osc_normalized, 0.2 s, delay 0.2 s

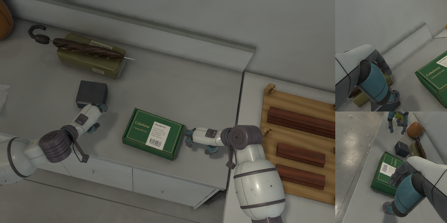R 623 -302 183, 0 0 -100, 19 98 0, 51, tips 21 23 153, 30 94 155, 6 94 155. L 612 105 195, 46 -10 -88, -87 17 -47, 30, tips 21 -23 153, 22 -93 155, 9 -54 93. Base. Camera 178 -191 1342, 43 4 -90, 29 -95 9

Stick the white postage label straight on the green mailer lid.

[0.073, 0.178, -0.035, 0.000, 0.000, 0.000, 0.34, 0.000, 0.006, 0.000, 0.000, 0.000, 0.000, 0.000, 0.000, 0.000, 0.000, 0.000, 0.000, 0.000, 0.000, 0.000, 0.49, 0.000, 0.000, 0.000, 0.000, 0.000, 0.000, 0.000, 0.000, 0.000, 0.000, 0.000, 0.000]
